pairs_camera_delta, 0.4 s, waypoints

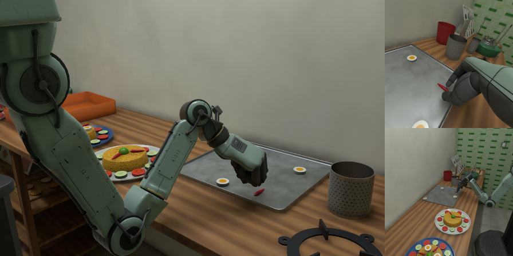R 168 147 1073, 19 78 59, 88 13 -45, 8, tips 19 37 149, 21 75 150, 8 53 89, -13 48 79. Base. Camera 547, -4 -94 -33

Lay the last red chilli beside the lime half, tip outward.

position x=+14 y=+10 z=-3 rotation rx=+3.1 ry=+16.1 rz=+3.2 grip=-1 thumb thumb_x=+0 thumb_y=+0 thumb_z=+0 index index_x=+0 index_y=+0 index_z=+0 middle middle_x=+0 middle_y=+0 middle_z=+0 ring ring_x=+0 ring_y=+0 ring_z=+0 | base forward=+0 left=+0 turn_left=+0.0
